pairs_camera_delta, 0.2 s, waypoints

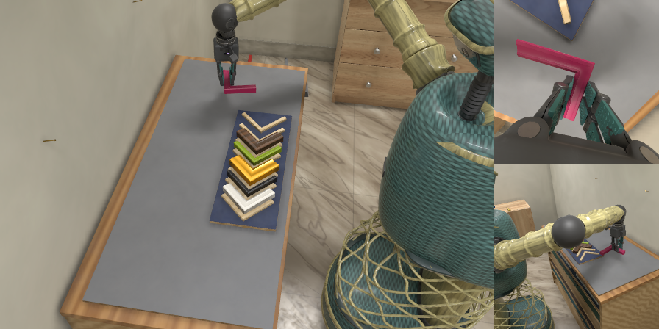R -71 -305 1626, -1 67 75, -100 5 -7, 22. Base. Camera 1102, 0 -67 -74

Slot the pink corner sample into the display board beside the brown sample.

position x=+27 y=+41 z=-36 rotation rx=-0.5 ry=-7.0 rz=-7.8 grip=-22 | base forward=+0 left=+0 turn_left=+0.0
